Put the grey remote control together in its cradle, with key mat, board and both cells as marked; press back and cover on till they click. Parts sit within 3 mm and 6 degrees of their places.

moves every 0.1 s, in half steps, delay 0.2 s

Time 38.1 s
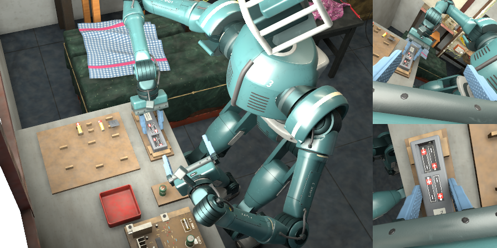C553 R495837491513593465407499463047e476774583 L519780438474519595586460532110e593813395

R500516500
R500510500
R501504502
R500500500502500499510e497492499
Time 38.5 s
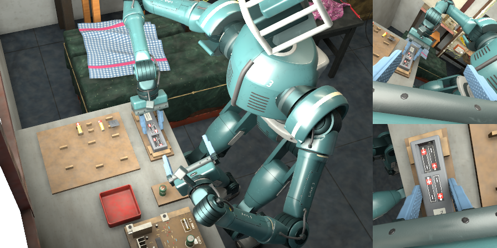C553 R495837491513593465407499463047e477775583 L519780438474519595586460532110e593813395

R500500500502500499508
hold
hold
hold
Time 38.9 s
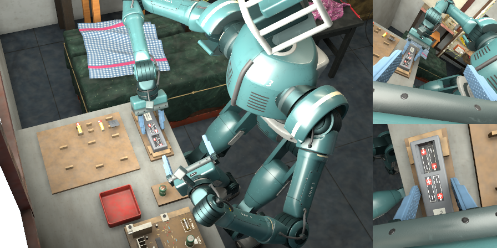C553 R495837491513593466407500463055e476774583 L519780438474519595586460532110e594813395

hold
R500492500
R500482500
R501470502
R499464503
R482456503
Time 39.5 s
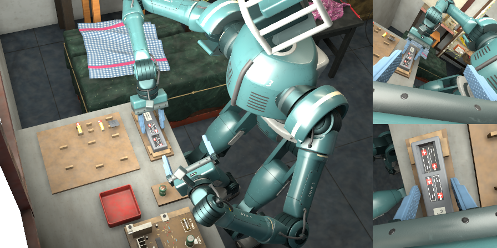C553 R495835491513593466407500463055e476773583 L519780438474519595586460532110e594813395

R463458504500502500460
R433474510503506501500
R413496514503508501500
R400508515503508503500
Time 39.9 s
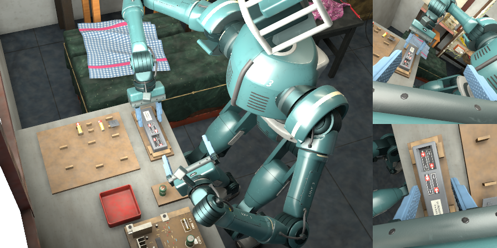C553 R492827492513593466407500464055e477770585 L519780438474519595586460532110e594813395

R398510514503506503500
R402510514503506503500
R407512515503508503500
R418514512503506503500
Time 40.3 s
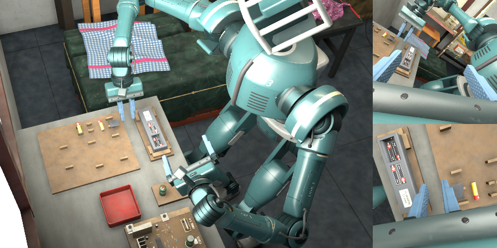C553 R472827495510594468405499469019e478770587 L519780438474519595586460532110e594813395

R437516509503504501500
R459518506e494496492
R479518502501502502500e498500494
R494512500e499502498
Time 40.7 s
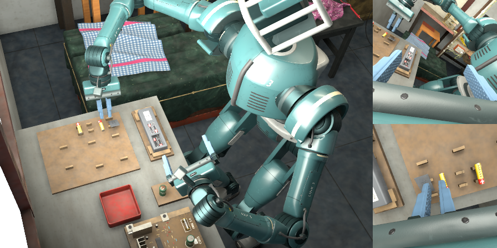C553 R455830498508595470404499473015e477771585 L519780438474519595586460532110e594813395

hold
hold
hold
hold
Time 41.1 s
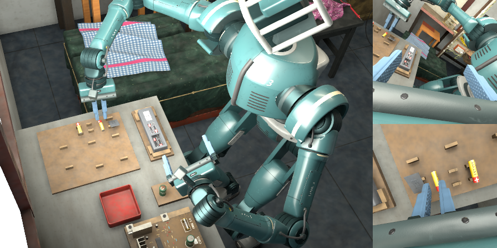C553 R452833499507595470404498474015e477771584 L519780438474519595586460532110e594813395

hold
R498506496499494498503
R498512494499488498500
R498520494499486498500
R500524494499486498500
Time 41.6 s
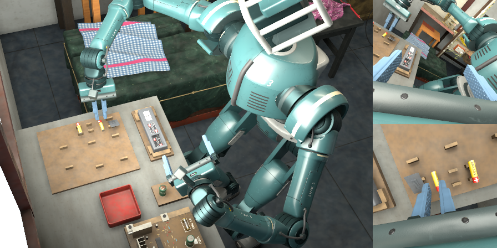C553 R452833499507595470404499472018e476771584 L519780438474519595586460532110e594813395

R500528496
R499526498
R498522501
R500518500
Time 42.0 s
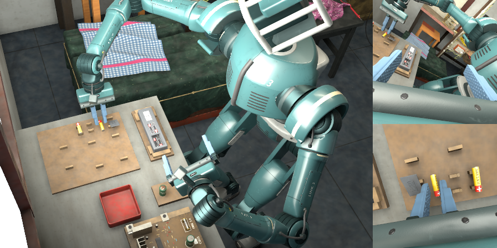C553 R452838498511595471407500464018e475773581 L519780438474519595586460532110e594813395

hold
R500502500
R500500500
hold
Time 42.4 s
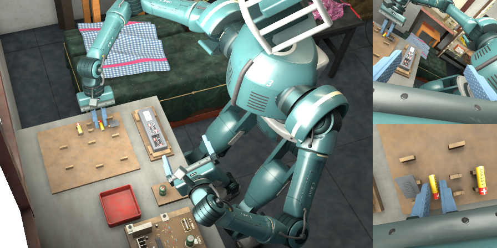C553 R452841498511595471407500464018e475774581 L519780438474519595586460532110e594813395

R500500500500500500497
hold
R500500500500500500497
R500500500500500500497
hold
R500500500500500500497
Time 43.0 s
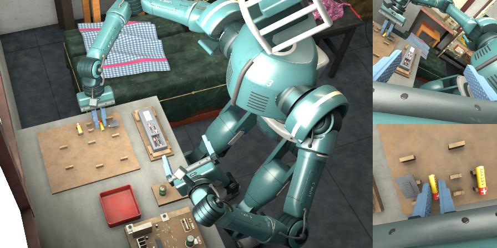C553 R452841498511595471407500464014e475774581 L519780438474519595586460532110e594813395

hold
R500500500500500500497
R500498500
R500492500
R500482500
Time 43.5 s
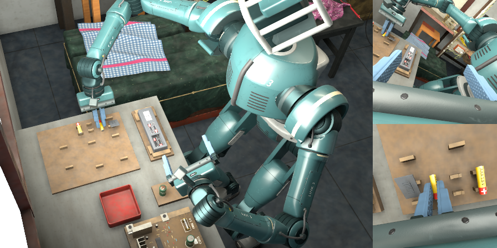C553 R452841498511595471407500464009e475774581 L519780438474519595586460532110e594813395

R500472500
R502462499
R512452497501500502500
R526448494500500504500
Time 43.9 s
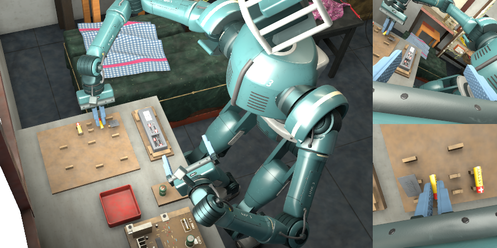C553 R452838498511595471407500464009e475773581 L519780438474519595586460532110e594813395

R553460482497498510500
R578480474495500513500
R594492470493500516500
R597498469493500516500e497496497
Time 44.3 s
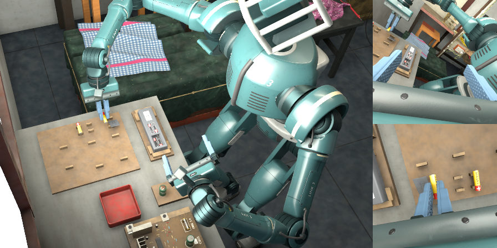C553 R458828496508595470407496463009e476770583 L519780438474519595586460532110e594813395

R597500469493500516500e491498482
R596498469493500516500e485502469
R596496469493500516500e479504455
R591500469493500514500
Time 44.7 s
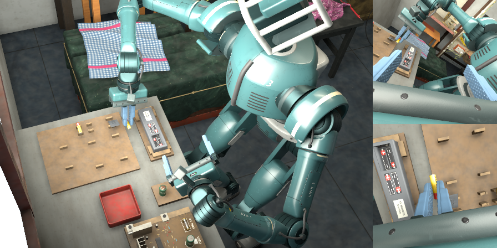C553 R477827489497594465408483464009e476770582 L519780438474519595586460532110e593813395

R575512471494500511500
R553522476495500509500
R524526486496500506500
R508524493
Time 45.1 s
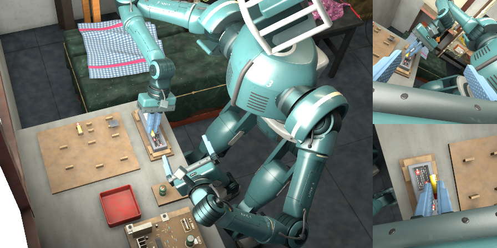C553 R496827482487591461411472465009e471772571 L519780438474519595586460532110e593813395

R498514496
hold
hold
hold
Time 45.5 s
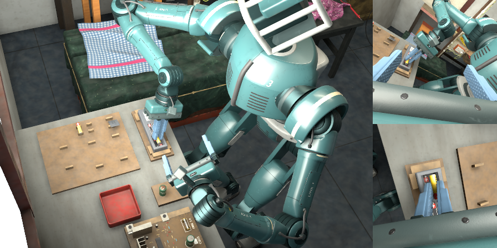C553 R499832480484590459412469465009e470776566 L519780438474519595586460532110e593813395

R497504499
R497508497502500499500
R497510497
R498508496
R499506498
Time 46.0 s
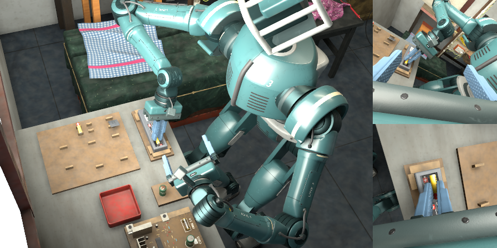C553 R499833479485590459412469465009e470776566 L519780438474519595586460532110e593813395

R500504500500500500505
hold
hold
hold
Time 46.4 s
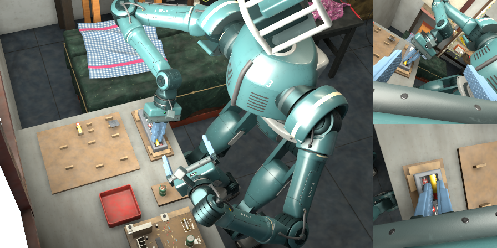C553 R499834479485590460412469465014e470777566 L519780438474519595586460532110e593813395

hold
hold
R503488501
R504472505500504500500
R497460508501520497500
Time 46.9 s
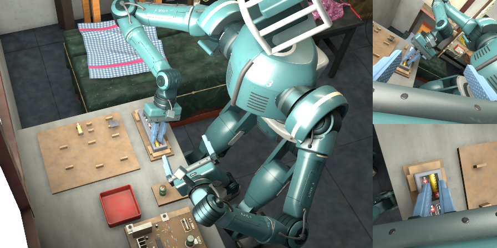C553 R499834479485590460412470465014e470777566 L519780438474519595586460532110e593813395

R485456511499540492504
R465468510499558487500
R448484511499572483500e500492504
R440494512501580480500e500492500
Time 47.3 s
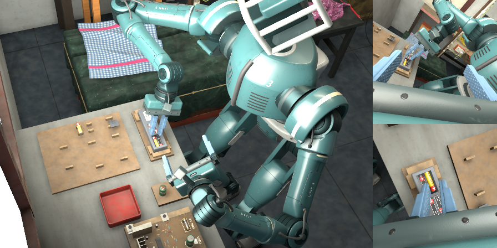C553 R497826481481591463405473483018e470774566 L519780438474519595586460532110e593813395

R442496511499580483500e498492496
R442498511499580483500
R444498510498580484500
R443498513498580484500
